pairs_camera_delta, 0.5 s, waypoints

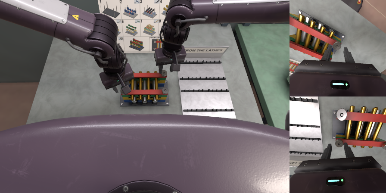R 96 -121 605, 0 37 93, -99 15 -6, 40. L -98 -38 574, 0 37 93, -91 38 -15, 40. Base. Head 0 68. Camera 674, 0 -37 -93

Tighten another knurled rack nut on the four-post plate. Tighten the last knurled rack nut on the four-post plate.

R: position x=+57 y=+2 z=-15 rotation rx=-0.2 ry=-6.6 rz=-16.5 | L: position x=-69 y=-24 z=-3 rotation rx=-0.3 ry=-7.4 rz=-19.1 | base forward=+0 left=+0 turn_left=+0.0
